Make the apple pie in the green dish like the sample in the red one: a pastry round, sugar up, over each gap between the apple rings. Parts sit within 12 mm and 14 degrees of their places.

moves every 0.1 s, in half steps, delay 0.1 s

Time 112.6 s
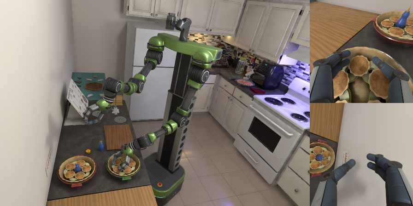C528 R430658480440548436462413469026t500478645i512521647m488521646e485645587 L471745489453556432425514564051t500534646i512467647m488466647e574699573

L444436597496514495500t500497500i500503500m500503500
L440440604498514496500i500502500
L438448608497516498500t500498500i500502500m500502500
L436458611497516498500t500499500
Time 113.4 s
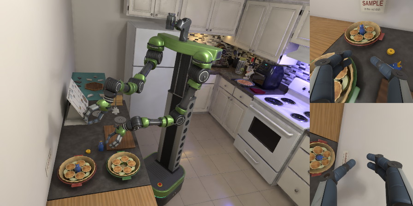C528 R430658480440548436462413469026t500478645i512521647m488521646e485645587 L451730522444555438437520575044t500531645i512470646m488470647e571700581

L442544601498516496500
L455552580497514498500
L468548558497510498500
L482534534498506499500
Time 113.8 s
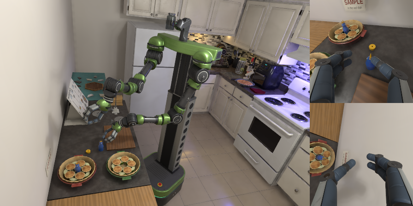C528 R430658480440548436462413469026t500478645i512521647m488521646e485645587 L440737540439555442444523580044t500531645i512470646m488470647e566699584

L492516516
hold
hold
hold
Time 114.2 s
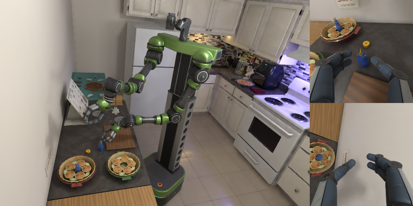C528 R430658480440548436462413469026t500478645i512521647m488521646e485645587 L438740543439555443446523581044t500531645i512470646m488470647e565699584

L491512492
L479526485t500496500i500504500m500504500
L473534479t500488500i500511500m500512500
L475534480i500511500m500512500
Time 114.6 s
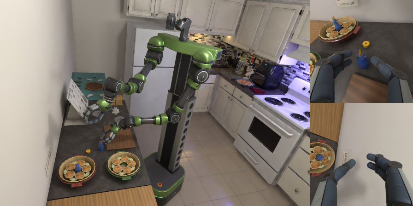C528 R430658480440548436462413469026t500478645i512521647m488521646e485645587 L436743541439555443446523581037t500528645i512474646m488473647e562697583

L485522486t500488500i500511500m500512500
Lt500498500i500501500m500502500
Lt500495498i500504499m500504499
Lt500493497i500505498m500506498
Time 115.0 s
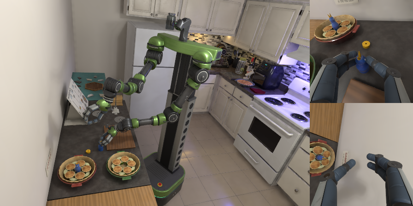C528 R430658480440548436462413469026t500478645i512521647m488521646e485645587 L434746539439555443446523581020t500519645i512482646m488482647e559696582

Lt500495498i500504499m500505498
Lt500498500i500502500m500503499
Lt500497500m500504499
Li500502500
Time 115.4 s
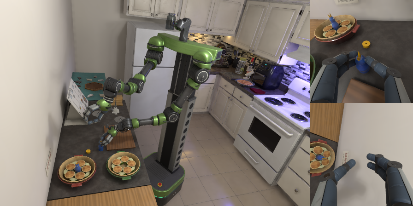C528 R430658480440548436462413469026t500478645i512521647m488521646e485645587 L434746539439555443446523581017t500517645i512483646m488483646e559696582

L502486501t500496499
L505466499t500495498i500503499m500505498
L518442485500502500500
L543426467500504500500m500505499
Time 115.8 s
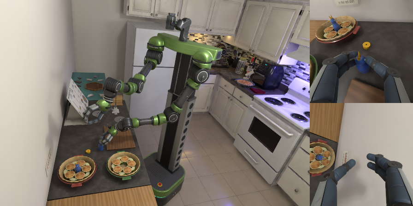C528 R430658480440548436462413469026t500478645i512521647m488521646e485645587 L434742538438555444446523581016t500517645i512484646m488483646e560696582

L569426446500508500500i500504499m500506499
L591438429500508500500t500494498
L603454417500508500500m500507498
L608470413500508500500
